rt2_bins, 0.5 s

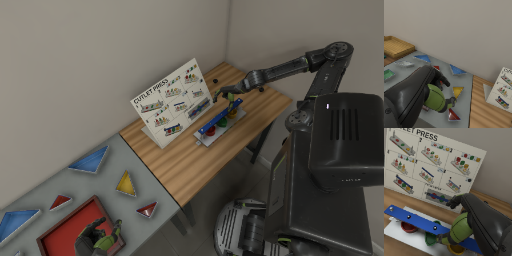R 361 -413 135, 18 32 -93, 87 -48 1, 77, tips 15 3 124, 24 94 125, 6 95 125, -10 40 66, -21 39 59. L 523 254 323, 14 -75 -64, -98 -18 -1, 18, tips 15 -24 124, 15 -70 126, 7 -44 74, -10 -40 66, -21 -39 59. Base. Camera 245 258 886, 24 -53 -81, -94 -32 -6

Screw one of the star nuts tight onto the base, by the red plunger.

0 157 46 128 106 139 120 132 128 137 128 128 118 128 128 117 128 128 128 128 128 128 128 128 128 128 128 128 128 209 128 128 128 128 128 128 128 128 128 128 128 128 128 128 128 128 128 128
